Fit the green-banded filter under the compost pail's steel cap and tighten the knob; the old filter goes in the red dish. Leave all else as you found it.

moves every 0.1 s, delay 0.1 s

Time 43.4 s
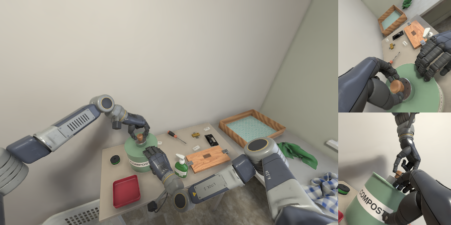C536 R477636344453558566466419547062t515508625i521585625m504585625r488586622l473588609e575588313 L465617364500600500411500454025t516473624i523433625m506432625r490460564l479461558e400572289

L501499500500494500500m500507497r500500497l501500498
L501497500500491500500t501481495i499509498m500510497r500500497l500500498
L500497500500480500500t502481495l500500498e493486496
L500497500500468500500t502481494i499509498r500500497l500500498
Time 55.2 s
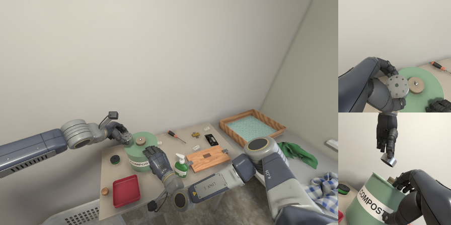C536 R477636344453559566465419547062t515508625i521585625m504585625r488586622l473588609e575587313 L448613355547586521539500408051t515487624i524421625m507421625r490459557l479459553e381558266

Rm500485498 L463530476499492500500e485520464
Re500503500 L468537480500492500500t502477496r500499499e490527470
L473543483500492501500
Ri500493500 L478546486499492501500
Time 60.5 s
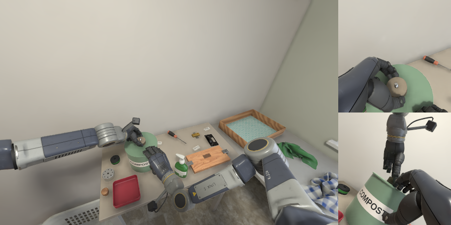C536 R477636344453558566466419547062t515508625i521585625m504586625r488586622l473588609e575588313 L464626365544589514531500405043t515483624i524425625m506424625r490459561l479460555e393556283

L500495500
Rm500483498 L500485500r500499497l500500498e500489498
L499472497501501500500e499480494
L498462493501503500500l500499498e496474488
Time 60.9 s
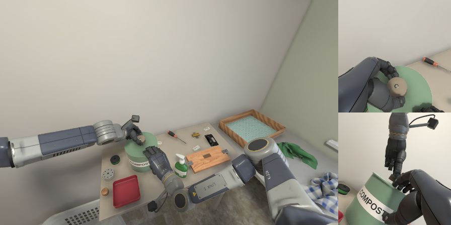C536 R477636344453558566466419547062t515508625i521585625m504586625r488586622l473588609e575588313 L464621365544589514530500405043t515483624i524425625m506424625r490459558l479459553e393554283

L496469481500507500500e487485480
R500509499 L492488466499512500500r499499499l500499499e476503471
Ri501491500 L489504456499516500500e472513465
R500509499 L489510453500518499500e473522462
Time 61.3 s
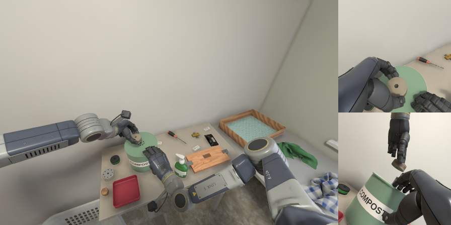C536 R476636344453559566465419547062t515508625i521585625m504586625r488586622l473588609e575588313 L461612354545589508518500402043t515482624i524425625m506424625r490458556l478458551e387548274

L491514455500518499500e477523463
L492518459500517500500
Ri500492500 L492523464499518500500
L493528468499518500500
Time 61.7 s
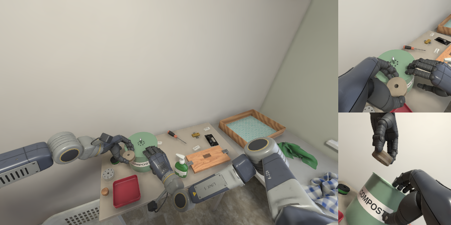C536 R477636344453559566465419547062t515508625i521585625m504585625r488586622l473588609e575587313 L457620333546588494488500401043t515482624i524425625m506424625r490458556l478458551e376559255

L494532472500518500500
L495537476500518501500
L496541481500517501500e502539490
L498544486500516501500e505538495
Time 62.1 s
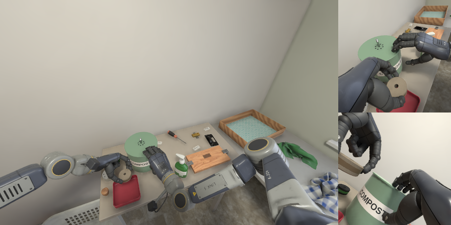C536 R477636344453559566465419547062t515508625i521585625m504585625r488586622l473588609e575587313 L455636321543588482463499407043t515482624i524425625m506424625r490458556l478458551e375576247

L499539491500512501500e506531499
L500530496500506500500e505521500
L500518498500502500500
Rm501484498 L500507500
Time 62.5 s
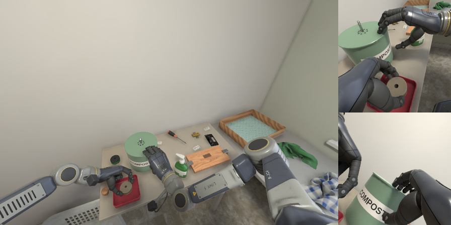C536 R477636344453559566465419547062t515508625i521585626m504585625r488586622l473588609e575587313 L454648319541588477453499412043t515482624i524425625m506424625r490458556l478458551e377585246

hold
Lt500483496r500499499
hold
L500503499501500501500
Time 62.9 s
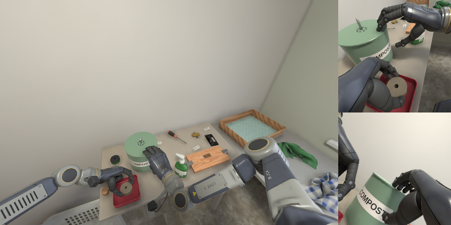C536 R477636344453559566466419547062t515508625i521585626m504585625r488586622l473588609e575587313 L454649319541588477453499412043t515482624i524425625m506424625r490457556l478458551e377586246

Ri499493500 L499509499501500502500
L499514500
Rm500484497 L499516500
L500516500
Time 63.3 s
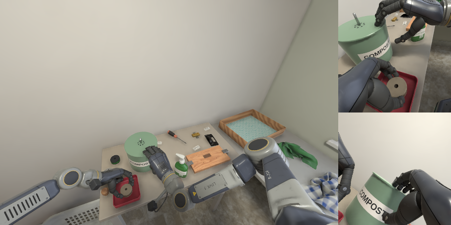C536 R477636344453559566466419547062t515508625i521585626m504585625r488586622l473588609e575587313 L454655319539589478453499412043t515482624i524425625m506424625r490457556l478458551e378589246

L500514500
L501510500
hold
L500501500
